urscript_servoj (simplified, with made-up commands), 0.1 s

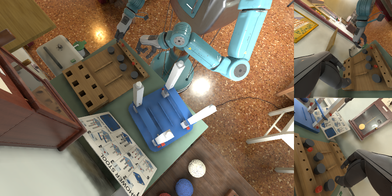R joints 31 27 -62 99 -1 -48 36, 483 -56 906, 33 0 -94, 78 55 28, 16, tips 15 25 124, 15 68 125, 6 44 74. L joints 26 43 -29 124 46 -69 -8, 451 177 1054, 27 4 -96, -62 77 -14, 16, tips 15 -25 124, 16 -69 126, 6 -44 74. Torso joints 429. Base. Camera 676 563 1732, -20 -26 -95, -89 44 7
right: servoj([0.5427, 0.4652, -1.0830, 1.7259, -0.0093, -0.8306, 0.6238])
right: rq_move(212)
right: set_thumb([0.015, 0.025, 0.124])
right: set_index([0.015, 0.068, 0.125])
right: set_middle([0.006, 0.044, 0.074])
left: servoj([0.4599, 0.7481, -0.4983, 2.1681, 0.7944, -1.2024, -0.1341])
left: rq_move(212)
left: set_thumb([0.015, -0.025, 0.124])
left: set_index([0.016, -0.069, 0.126])
left: set_middle([0.006, -0.044, 0.074])
set_torso([0.429])
set_base([0.000, 0.000, 0.0000])

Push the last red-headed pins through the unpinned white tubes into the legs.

right: servoj([0.5487, 0.4601, -1.1376, 1.7095, -0.0807, -0.8417, 0.5564])
right: rq_move(213)
right: set_middle([0.006, 0.043, 0.074])
left: servoj([0.3985, 0.7007, -0.6078, 2.1674, 0.5932, -1.1185, -0.2040])
left: set_index([0.015, -0.069, 0.126])
